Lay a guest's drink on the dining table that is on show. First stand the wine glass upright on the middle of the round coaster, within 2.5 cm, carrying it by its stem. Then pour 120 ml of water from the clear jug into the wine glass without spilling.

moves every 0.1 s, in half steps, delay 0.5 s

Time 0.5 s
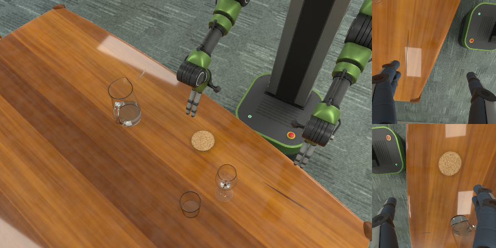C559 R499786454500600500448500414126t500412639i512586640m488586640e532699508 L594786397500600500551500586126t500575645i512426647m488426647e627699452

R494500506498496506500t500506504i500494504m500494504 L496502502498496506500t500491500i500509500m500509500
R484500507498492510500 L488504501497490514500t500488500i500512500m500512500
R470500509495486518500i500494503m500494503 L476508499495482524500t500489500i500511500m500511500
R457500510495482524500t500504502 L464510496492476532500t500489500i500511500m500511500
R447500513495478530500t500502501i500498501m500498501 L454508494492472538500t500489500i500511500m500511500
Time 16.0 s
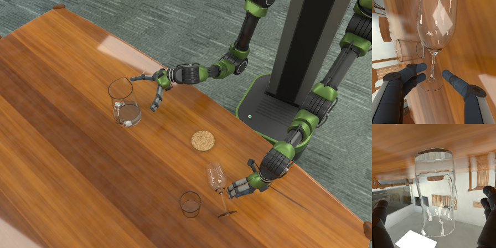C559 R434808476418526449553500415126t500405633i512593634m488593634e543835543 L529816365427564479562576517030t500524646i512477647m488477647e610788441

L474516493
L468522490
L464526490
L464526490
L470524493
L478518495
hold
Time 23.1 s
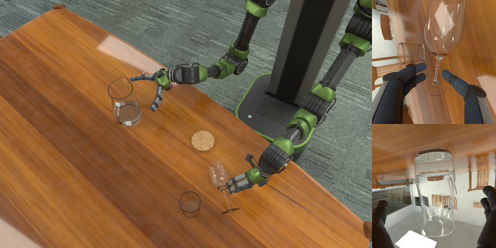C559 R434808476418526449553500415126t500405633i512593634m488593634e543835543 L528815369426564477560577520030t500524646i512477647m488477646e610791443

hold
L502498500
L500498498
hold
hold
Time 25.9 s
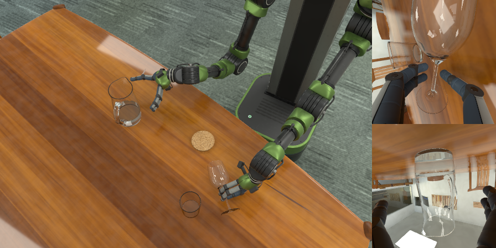C559 R434808476418526449553500415126t500405633i512593634m488593634e543835543 L521823365427564475562577518022t500520646i512481647m488480646e606785442

Lt500501500i500505500m500505500
Li500505500m500505500
Lt500501500i500501500m500505500
Lt500498499i500502499m500501499
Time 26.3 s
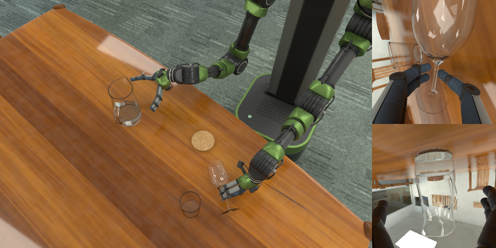C559 R434808476418526449553500415126t500405633i512593634m488593634e543835543 L521823365427564475562577518012t500515646i512486647m488485646e606785442

Lt500492497i500505497m500504498
Lt500486494i500510495m500508495
Lt500484493i500512495m500512495
Li500512495
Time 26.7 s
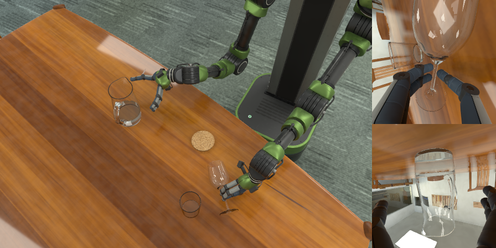C559 R434808476418526449553500415126t500405633i512593634m488593634e543835543 L521823365427564475562577518007t500514646i512491647m488490647e606785442

L504492502
L504484502t500487494
L502478502
L502476500
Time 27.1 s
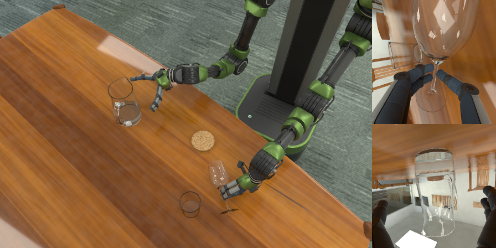C559 R434808476418526449553500415126t500405633i512593634m488593634e543835543 L521823365427564475562577518003t500512645i512492646m488491646e606785442

L502480502
hold
hold
hold
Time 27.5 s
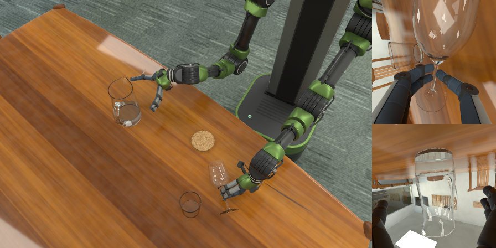C559 R434808476418526449553500415126t500405633i512593634m488593634e543835543 L521823365427564475562577518002t500512645i512493646m488492646e606785442

hold
L502492504504500502500
L502488506506500504500
L502482510510498506500
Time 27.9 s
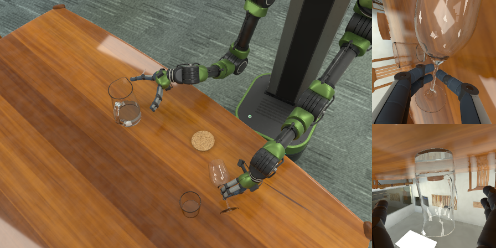C559 R434808476418526449553500415126t500405633i512593634m488593634e543835543 L521820365427564475562577518002t500512645i512493646m488492646e606784442

L499482516512496507500
L497480522516494509500
L495480528517494511500
L492480534521492513500
L492480540523492515500
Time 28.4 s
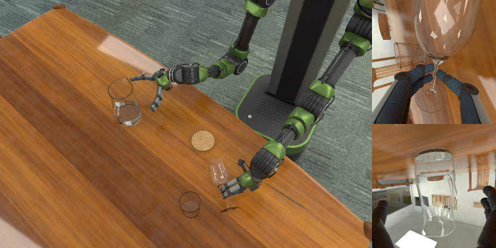C559 R434808476418526449553500415126t500405633i512593634m488593634e543835543 L521819366427564476561577519002t500512645i512493646m488492646e606784442

L490480546527490517500
L490482552531490518500
L489482554533488520500
L487482555533488520500
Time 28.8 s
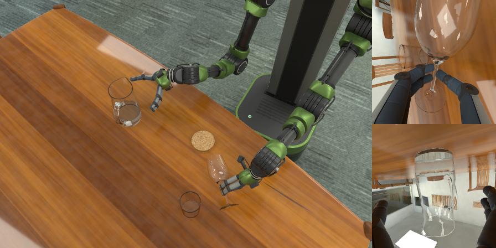C559 R434808476418526449553500415126t500405633i512593634m488593634e543835543 L520816369425562479557578527002t500512645i512493646m488492646e606784442

L487484557533488520500
L487484557533490520500
L487488557535490520500
L487488557535488522500
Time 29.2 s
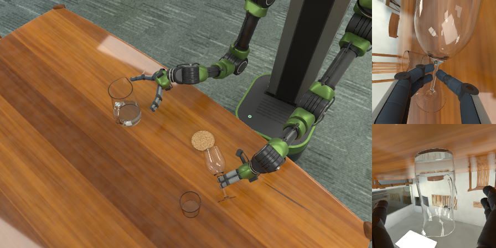C559 R434808476418526449553500415126t500405633i512593634m488593634e543835543 L518814375421559483549578539002t500512645i512493646m488492646e607788443

L487490557535488522500
L487490557533488522500
L487490559533488522500
L487492559533488520500
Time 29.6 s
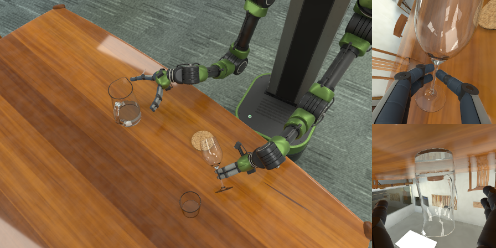C559 R434808476418526449553500415126t500405633i512593634m488593634e543835543 L516811385416552488537573558002t500512645i512493646m488492646e609793445

L485492557533488520500
L485494557533488522500
L487496557533488522500
L487496559533488522500
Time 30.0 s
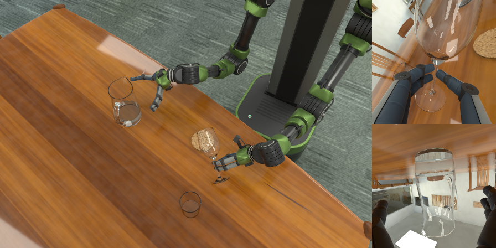C559 R434808476418526449553500415126t500405633i512593634m488593634e543835543 L513810394411545491525564573002t500512645i512493646m488492646e611800449

L487496559533490522500
L485496559535490522500
L487500557535488522500
L487500557533488520500
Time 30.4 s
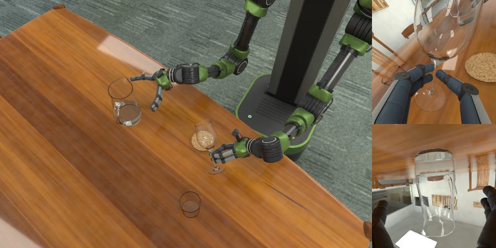C559 R434808476418526449553500415126t500405633i512593634m488593634e543835543 L510809403407536492513552584002t500512645i512493646m488492646e613806453

L487502557533488520500
L485502557533488520500
L487504553531488520500
L488506551529490519500
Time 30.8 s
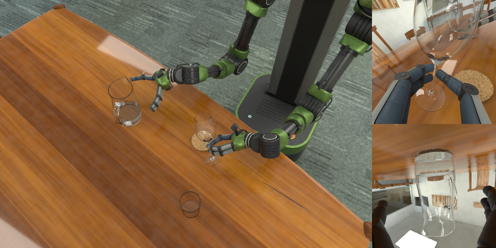C559 R434808476418526449553500415126t500405633i512593634m488593634e543835543 L508808411404528492504539592002t500512645i512493646m488492646e616813459

L490508546525492517500
L492510540521492515500
L492510534519494513500
L495512528516494509500
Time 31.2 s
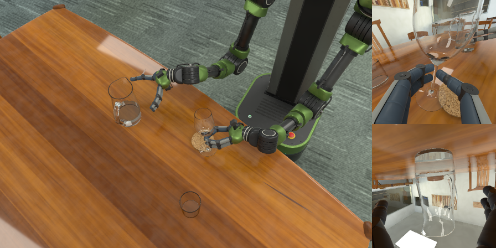C559 R434808476418526449553500415126t500405633i512593634m488593634e543835543 L505809420402519489493519598002t500512645i512493646m488492646e619820466

L497514522512496507500
L499514518508496506500
L500510510506498504500
hold
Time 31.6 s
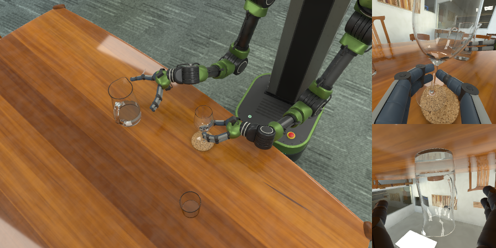C559 R434808476418526449553500415126t500405633i512593634m488593634e543835543 L503810427402512486487505599002t500512645i512493646m488492646e622825473

hold
hold
hold
L504504500500500498500
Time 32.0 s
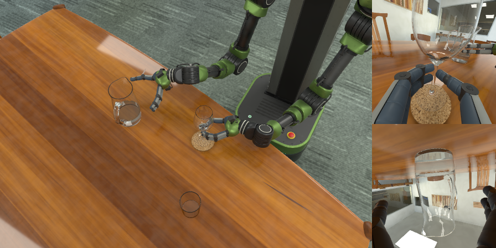C559 R434808476418526449553500415126t500405633i512593634m488593634e543835543 L502812430402509485484498599002t500512645i512493646m488492646e624827476

L504510500500500494500
L504516498
L504516498500500494500
L504512498
hold
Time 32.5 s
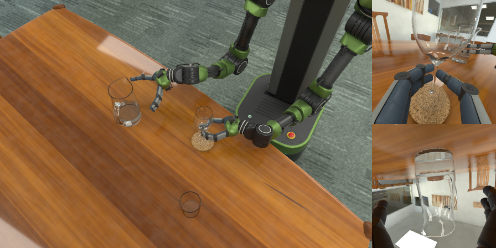C559 R434808476418526449553500415126t500405633i512593634m488593634e543835543 L502813431402509484484496599002t500512645i512493646m488492646e624827477

hold
L502498502
hold
hold
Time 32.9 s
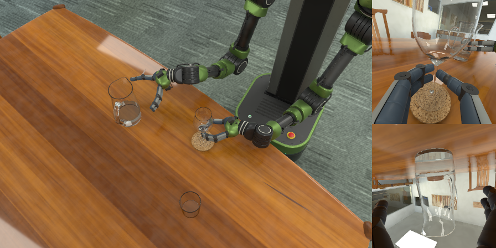C559 R434808476418526449553500415126t500405633i512593634m488593634e543835543 L502815431402511485484496599002t500512645i512493646m488492646e624827477

Rt500507505i500494504m500495504 Lt500493497i500506497m500506497
Rt500510507 Lt500501500i500501500m500501500
Lt500502500i500499500m500498500
Ri500495504m500494505 L502498500t500502500i500497500m500497500
Ri500496503m500494504 Lt500503500i500496500m500496500
Rt500501501i500496503 Lt500508500i500489500m500491500
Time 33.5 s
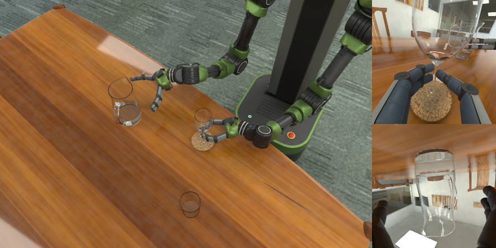C559 R434808476418526449553500415126t500405633i512593634m488593634e543835543 L502816431402513485484497599002t500512645i512493646m488492646e624828477

Rt500503502i500499501m500496502 Lt500514500i500484500m500485500
Rt500501500i500498501m500499500 Lt500510500i500486500
hold
hold
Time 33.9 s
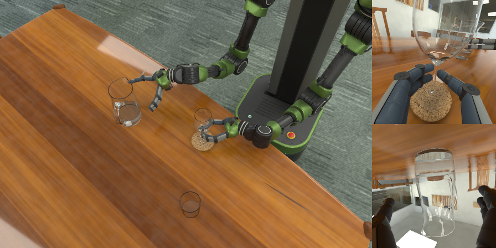C559 R434808476418526449553500415126t500415639i512587638m488588638e543835543 L502816431402512485484497599006t500514645i512491647m488490646e624828477

R500498500t500499500 L508498502
R496502496 L520498505
R488504491 L538498506
R483508485 L558498507
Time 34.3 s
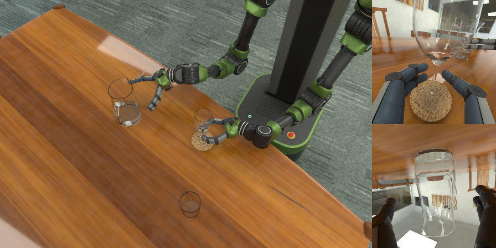C559 R434808476418526449553500415126t500416641i512585640m488583641e543835543 L502816431402512485484497599026t500524645i512480647m488480646e624827477

R475510481 L576492500500502502500
R469512474 L591488486500506506500
R461514470 L594480462498512510500
R455516468 L585472434497518514500
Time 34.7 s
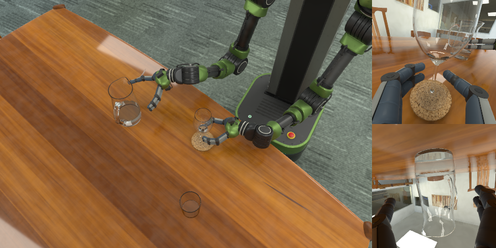C559 R434808476418526449553500415126t500416640i512583641m488583641e543835543 L503816431402512485484497599035t500527645i512474647m488474646e625828477

R452516466 L568468411495522518500
R453516468 L551464394495524520500
R457512470 L537464394495522520500
R463508476 L527468403497520518500
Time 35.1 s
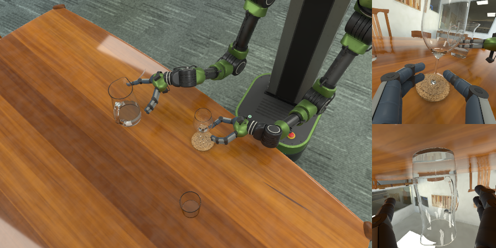C559 R430810473418526449553500415126t500416640i512583641m488583641e541834541 L513816431402512485485496599035t500527645i512474647m488474646e631831480

R469504480 L518474419497518514500
R477502485 L513478437497514512500
R484500489 L508484456498510508500
L505490476
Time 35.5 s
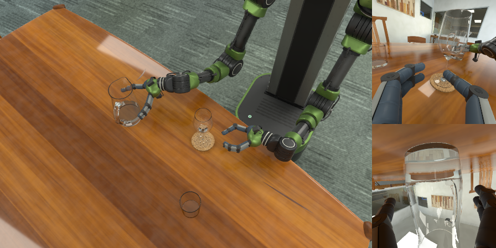C559 R424813468418526449553500415126t500416640i512583641m488583641e536831536 L524812421400505494494497600035t500527645i512474647m488474646e633828471

hold
R500498500
hold
hold
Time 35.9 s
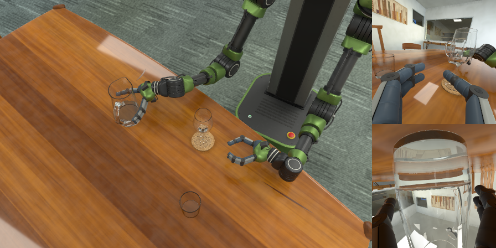C559 R417814464418526449553500415126t500416640i512583641m488583641e532828533 L528807407400495505505499600035t500527645i512474647m488474646e629819457

hold
Rt500507504i500497503m500496503
hold
Ri500496503
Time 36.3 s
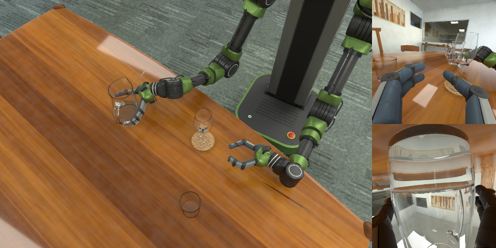C559 R416815463418526449553500415126t500416640i512583641m488583641e531828533 L528806402401493509509500600035t500527645i512474647m488474646e627816454

Rt500506503i500493504m500495503
Rt500505502i500492503m500494503
Rt500505501i500492503
Rt500506500i500494501m500495502
Rt500505500i500494501m500496501
Rt500505500i500495500m500494501
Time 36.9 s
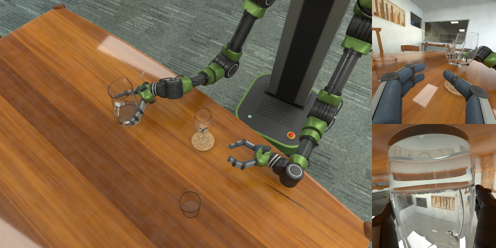C559 R416815463418526449553500415126t500421643i512581643m488581643e531828533 L528806402401493508508500600035t500527645i512474647m488474646e627816454

Rt500505500i500495500m500495500
Rt500500499i500496500m500495500
Rt500499500i500496500m500496500
Ri500501500m500496500
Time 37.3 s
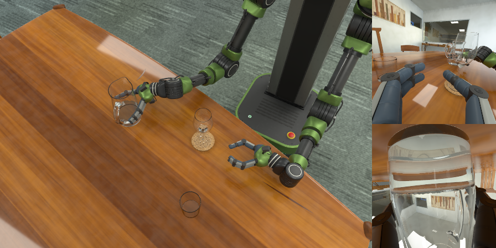C559 R416815463418526449553500415126t500428646i512572647m488575646e531828533 L528806402401493508508500600035t500527645i512474647m488474646e627816454

Rm500496500
Rm500496500
Rm500496500
Rm500496500
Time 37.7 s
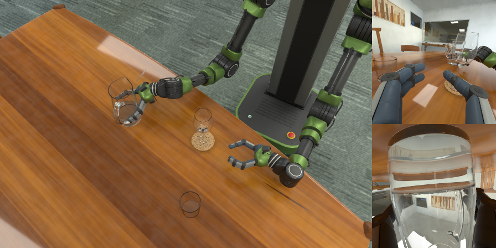C559 R416815463418526449553500415118t500433645i512566647m488568647e531828533 L528806402401493508508500600035t500527645i512474647m488474646e627816454

Rt500506502i500496501
Rt500520504i500485503m500488502
Rt500533503i500475503m500478502
R502494502t500536502i500473503m500472502
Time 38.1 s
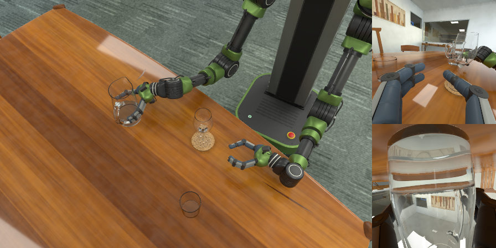C559 R416815463418526449553500415117t500431645i512567647m488563647e531828533 L528806402401493508508500600035t500527645i512474647m488474646e627816454

R502490500t500535501i500472502m500470501
R502482500t500533501i500471502m500469501
R502474500
R502468500t500532501
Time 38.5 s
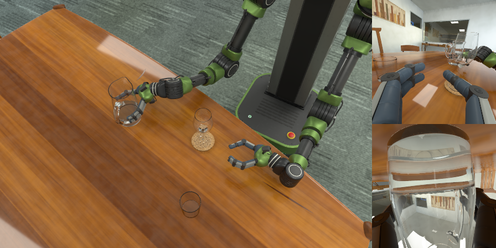C559 R416815463418526449553500415112t500434646i512565647m488561647e531828533 L528806402401493508508500600035t500527645i512474647m488474646e627816454

R504462500
R504468502
R506472502
hold
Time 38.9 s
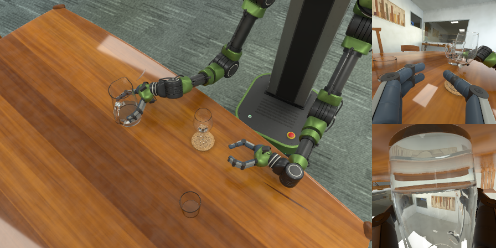C559 R416815463418527449553500415108t500438646i512564647m488561647e531828533 L528806402401493508508500600035t500527645i512474647m488474646e627816454

hold
hold
hold
hold
